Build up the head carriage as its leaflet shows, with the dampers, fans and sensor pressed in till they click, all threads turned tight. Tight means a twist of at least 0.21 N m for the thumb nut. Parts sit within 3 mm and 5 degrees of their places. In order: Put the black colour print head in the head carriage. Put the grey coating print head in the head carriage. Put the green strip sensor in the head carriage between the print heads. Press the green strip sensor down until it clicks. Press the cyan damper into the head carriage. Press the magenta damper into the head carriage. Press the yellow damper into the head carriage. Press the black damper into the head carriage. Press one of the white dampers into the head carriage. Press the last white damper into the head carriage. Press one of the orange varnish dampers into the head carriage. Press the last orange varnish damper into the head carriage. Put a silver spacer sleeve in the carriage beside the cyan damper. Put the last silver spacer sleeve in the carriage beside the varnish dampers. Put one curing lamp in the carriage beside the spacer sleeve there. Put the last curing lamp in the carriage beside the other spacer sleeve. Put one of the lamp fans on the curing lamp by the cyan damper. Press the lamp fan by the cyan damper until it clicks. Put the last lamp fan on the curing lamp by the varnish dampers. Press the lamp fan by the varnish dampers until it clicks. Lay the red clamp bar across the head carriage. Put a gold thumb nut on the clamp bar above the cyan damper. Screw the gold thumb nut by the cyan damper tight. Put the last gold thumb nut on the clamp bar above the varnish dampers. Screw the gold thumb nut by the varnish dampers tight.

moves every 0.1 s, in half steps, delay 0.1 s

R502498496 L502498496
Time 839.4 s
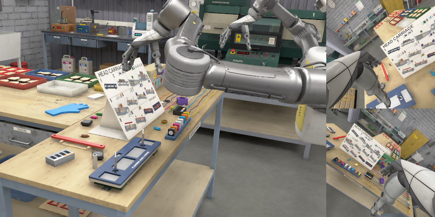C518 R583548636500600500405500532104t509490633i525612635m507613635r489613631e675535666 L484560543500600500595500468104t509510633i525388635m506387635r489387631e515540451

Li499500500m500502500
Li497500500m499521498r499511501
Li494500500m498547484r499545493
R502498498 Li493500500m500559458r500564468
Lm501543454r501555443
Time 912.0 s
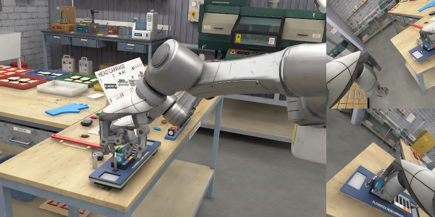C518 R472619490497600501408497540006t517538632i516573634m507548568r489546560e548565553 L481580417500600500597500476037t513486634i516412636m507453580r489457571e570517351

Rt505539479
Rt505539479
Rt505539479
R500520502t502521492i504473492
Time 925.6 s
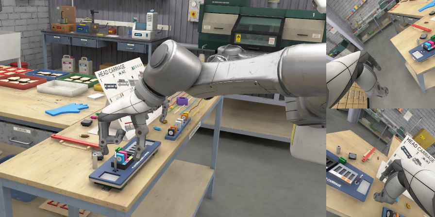C518 R498607552499600501408498539026t514522634i516580636m507547580r489543571e578557614 L480581418500600500597500476037t513486634i516412636m507453580r489457571e571517351

R554510623500500498500e600498577
R556514621e601496567
R556514623e603494560
R554514621e605490552
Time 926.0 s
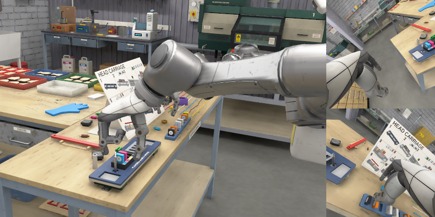C518 R509610578499600501408499538026t514522634i516580636m507547580r489543571e600556629 L480580418500600500597500476037t513486634i516412636m507453580r489457571e571517351

R554516621
R554518621
R554520621
R554522621
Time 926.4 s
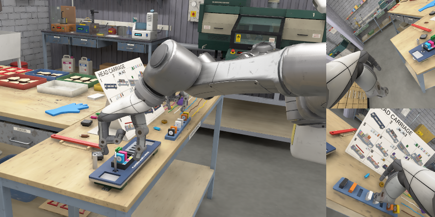C518 R521614603500600500408499538026t514522634i516580636m507547580r489543571e623554636 L480581418500600500597500476037t513486634i516412636m507453580r489457571e571517351

R552524615500500498500e583484514
R548528609e570484508
R540528584e552492505
R527528556
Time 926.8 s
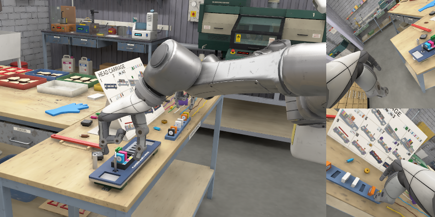C518 R530619625501600500408500538026t514522634i516580636m507547580r489543571e639552638 L480580418500600500597500476037t513486634i516412636m507453580r489457571e570517351

R512522529
hold
R502502500
hold
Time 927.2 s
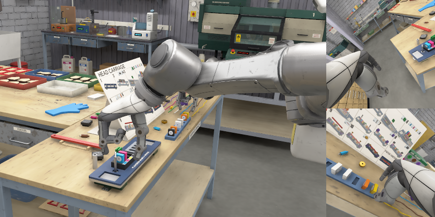C518 R532623629501600500408500538026t514522634i516580636m507547580r489543571e641552638 L480581418500600500597500476037t513486634i516412636m507453580r489457571e570516351

hold
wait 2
R500498496
hold
R502498498
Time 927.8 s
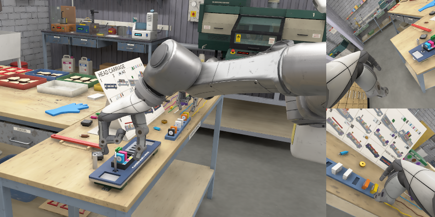C518 R532623629501600500408500538026t514522634i516580636m507547580r489543571e641553638 L480581418500600500597500476037t513486634i516412636m507453580r489457571e570516351

hold
hold
R502510500t500503500i500496500
R504520500t501504500i501494500
R504524500498502502500t500504500i500494500
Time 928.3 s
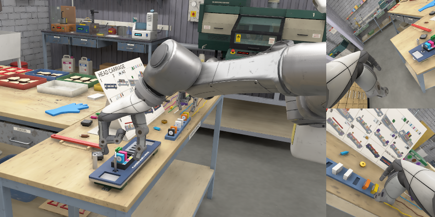C518 R532624629501600500408500538024t514523634i516579636m507547580r489543571e641554638 L480581418500600500597500476037t513486634i516412636m507453580r489457571e570516351

R502520500t501504500i500494500
R502510500500500500500t501504500i500495500
Ri500494500
R502498498t500504500i500494500
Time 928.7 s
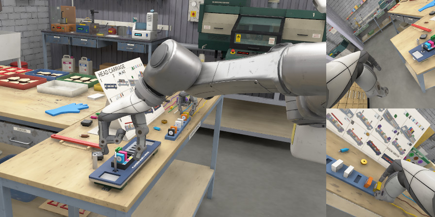C518 R532627629500600500408500539015t515528634i516572636m507547580r489543571e641556638 L480581418500600500597500476037t513486634i516412636m507453580r489457571e570516351

Rt500504500i500494500
Ri500499499
Rt500504499i501493498
Rt501513496i503485495m500500497r500500497
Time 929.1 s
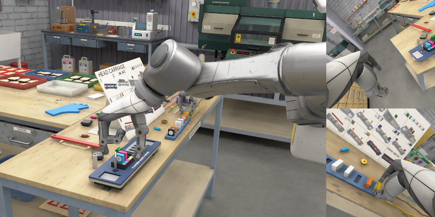C518 R532627629500600500408500539012t515530634i516569636m507547580r489543571e641556638 L480581418500600500597500476037t513486634i516412636m507453580r489457571e570516351

Rt502521493i504477492
Rt502523493i504477492m500500496r500500497
Rt502522493m500500497r500500497
R502496500t502522493m500500497r500500497
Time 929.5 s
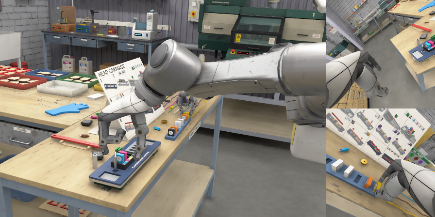C518 R532627629500600500408500539010t515531634i518567635m507547576r489543568e641556638 L480581418500600500597500476037t513486634i516412636m507453580r489457571e570516351

R502484500t502522493m500500497r500500497
R500468498t502522493m500500497r500501497
R498448492t502522493m500500497r500501497
R493434480t502522493m500500497r500501497
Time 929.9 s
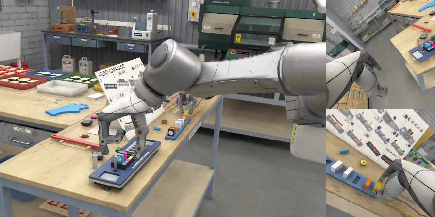C518 R532623629500600500408500539010t515531634i519567636m507547573r489544564e641553638 L480581418500600500597500476037t513486634i516412636m507453580r489457571e570516351

R481426451t503522493m500500497r500501497
R466428418t503522493m500500497e446476495
R457438398t503522493m500501498r500501499e426482492
R452452387
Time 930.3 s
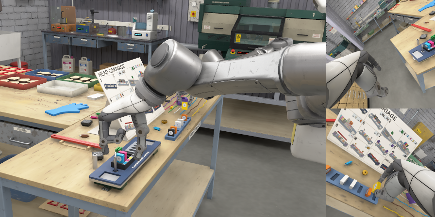C518 R526609616500600500408500539010t515531634i519567636m507547569r489545561e632548638 L480581418500600500597500476037t513486634i516412636m507453580r489457571e570517351

R450464383500502500500t503522493m500501499r500501499
R450470381
R450476381e390506466
R450482379e386502456
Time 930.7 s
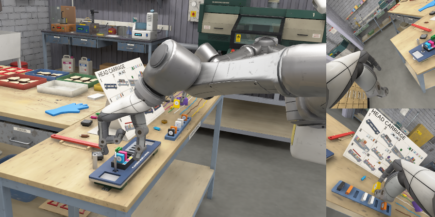C518 R515602592500600500408500540011t515531634i519567636m507549568r489546560e610549633 L480581418500600500597500476037t513486634i516412636m507453580r489457571e570517351

R448486379e387500448
R448488379
R450492379
R450494379
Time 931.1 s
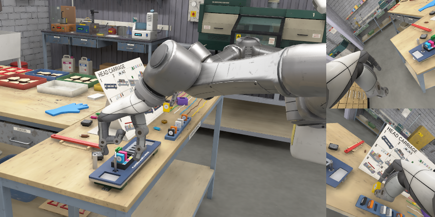C518 R504599567500600500408500540011t515531634i519567636m507549568r489546560e587549620 L480581417500600500597500476037t513486634i516412636m507453580r489457571e571517351

R450498379500502502500e400504415
R450502381e407502409
R450504381e415506403
R452508381e423510398
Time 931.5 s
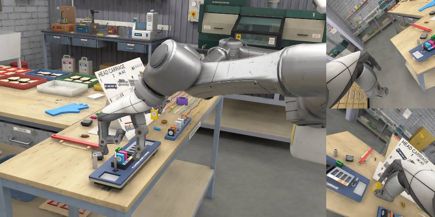C518 R493599541500600500409500541011t515531634i519567636m507549568r489546560e567550601 L480581417500600500597500476037t513486634i516412636m507453580r489457571e570516351

R452514381498500500500e428510392
R450516381e438512387
R452524385e444516383
R456534391500502504500e456518386
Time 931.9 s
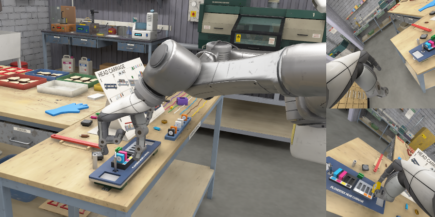C518 R481603516501600500409501541011t515531634i519567636m507549568r489546560e553552578 L480581417500600500597500476037t513486634i516412636m507453580r489457571e570517351

R465540414t505522493e471522406
R475542441e480530427
R488534471t506522493
R496528492498498502500t506522493
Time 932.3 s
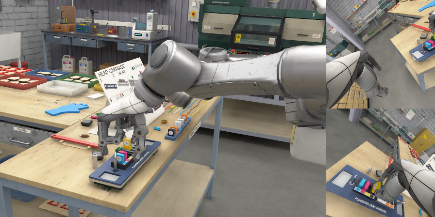C518 R474611499501600501409500542011t515531634i519567636m507549568r489546560e549557562 L480581417500600500597500476037t513486634i516412636m507453580r489457571e570517351

R502516502t506522493
Rt506522493
Rt506522493
Rt506522493
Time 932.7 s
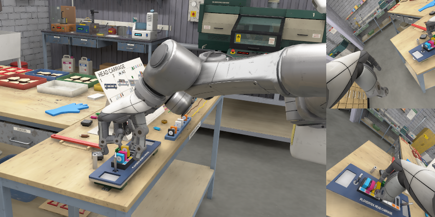C518 R474614499500600500409500541011t515531634i519567636m507549568r489546560e549558563 L480581418500600500597500476037t513486634i516412636m507453580r489457571e570517351

Rt507522493
Rt507522493
R504496504t507522493
Rt507522493
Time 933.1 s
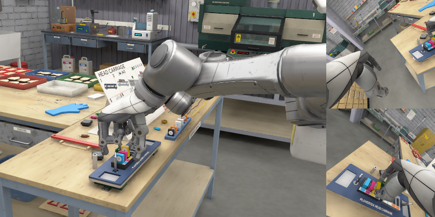C518 R474614499500600500409500541011t515531634i519567636m507549568r489546560e549558563 L480581417500600500597500476037t513486634i516412636m507453580r489457571e570517351

Rt507522493
Rt507522493
Rt507522493
Rt507522493
R502498502502504500500t508522493
R502500506502508502500t508522493
R502502504502508502500t508522493
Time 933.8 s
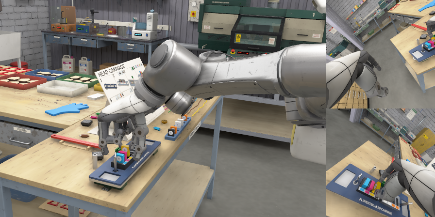C518 R474614499500600500410500543011t515531634i519567636m507549568r489546560e549558562 L480581417500600500597500476037t513486634i516412636m507453580r489457571e570517351

R504506502t508522493
R504508500500502500500t508522493
R504510502t508522493
R502510502t508522493
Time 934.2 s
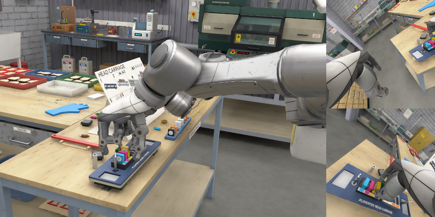C518 R474616500499600501411499546011t515531634i518567636m507549568r489546560e549560562 L480581417500600500597500476037t513486634i516412636m507453580r489457571e570517351

R502510502t509522493
R504506500t509522493
Rt509522493
Rt509522493
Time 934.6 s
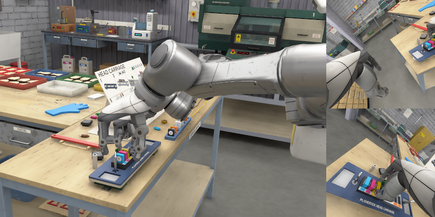C518 R474618500499600501411499546010t515531634i518567636m507549568r489546560e549561562 L480581417500600500597500476037t513486634i516412636m507453580r489457571e570517351

R502500502t509522493
Rt509522493
R504502500t510534486i505467484m500500501r500500501
R504508500t511545477i508457474
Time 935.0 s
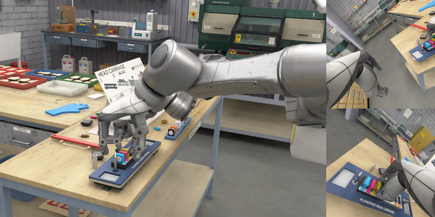C518 R474618500499600501411499546010t515531634i518567636m507549568r489546560e549561562 L480581417500600500597500476037t513486634i516412636m507453580r489457571e570517351

R506514500t511546476i509456474
R508520502t511547476
R508526502t511545476i511454473m500500499r500500499
R506532502t506543477i511452472
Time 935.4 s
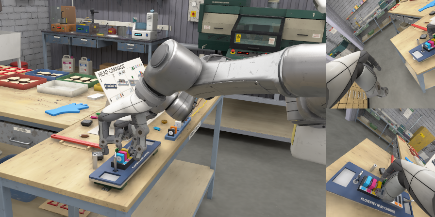C518 R474618499498600501411498545008t516535633i516570635m507549568r489546561e549562562 L481580417500600500597500476037t513486634i516412636m507453580r489457571e570516351

R504534502t506542478
Rt505541479
Rt505540479
Rt505540479
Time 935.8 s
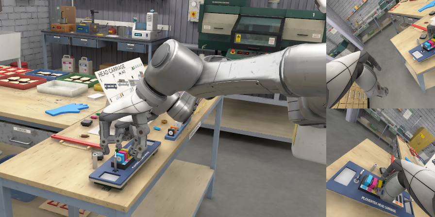C518 R475619499498600501411498545007t516536632i516571635m507549567r489546560e549563562 L481580417500600500597500476037t513486634i516412636m507453580r489457571e570517351

Rt505540479
R502520504t502522492i505472491
R500502506t500501500i500499500e496492494
R500494504t500499500i499501500
hold
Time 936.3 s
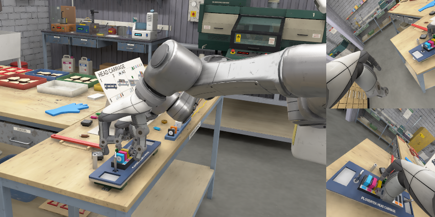C518 R474618499499600501411499545010t516533633i517571635m507549567r489546560e549561562 L480581417500600500597500476037t513486634i516412636m507453580r489457571e570517351

R504488502t500502499i499502500
R504472502t500502499i500502500
R509458515t499497500i500505500m500500501r500500501
R522450535t498489501i500509500m500499506r500498505
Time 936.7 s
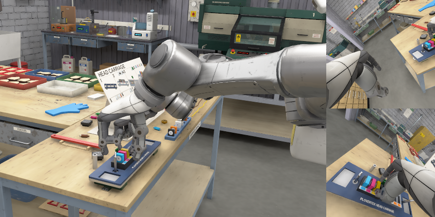C518 R474615500499600501411499546011t516533632i516574635m507549567r489546560e549559563 L480581418500600500597500476037t513486634i516412636m507453580r489457571e570517351

R537452566i500507500m500498508r500499506e514472567
R549462591500498500500i500503500m500498508r500499506e529474596
R558476609500496498500t499497501i500499500m500500506r500499506
R562486615500496498500m500501505r500499505
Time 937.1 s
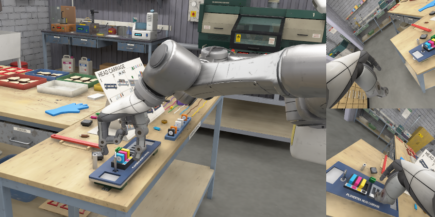C518 R482607514498600501411498545025t514522633i516581635m507546576r489545566e555554583 L480581418500600500597500476037t513486634i516412636m507453580r489457571e571518351

R562492615500496498500r500499504
R564500614500496498500e572498608
R564506614500496498500e579496602
R562510615500496498500e583500595
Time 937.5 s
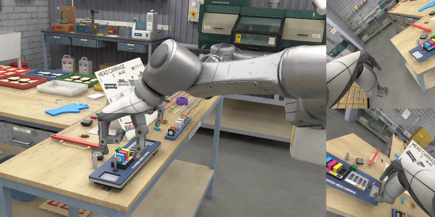C518 R495606538499600501409498542026t514522634i516580635m507547580r489543571e570554606 L480580417500600500597500476037t513486634i516412636m507453580r489457571e571517351

R562520613500496498500e591508589
R560528613500496498500e596512581
R557540603500496498500e596518571
R549550589e581522552
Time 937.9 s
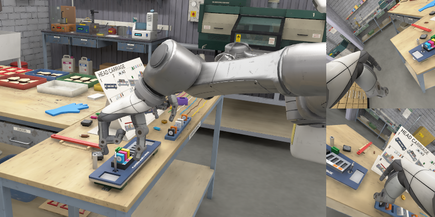C518 R507611561499600500408499539026t514522634i516580635m507547580r489543571e590556623 L480581418500600500597500476037t513486634i516412636m507453580r489457571e571517351

R535554562
R520550533
R507534512
R502516502
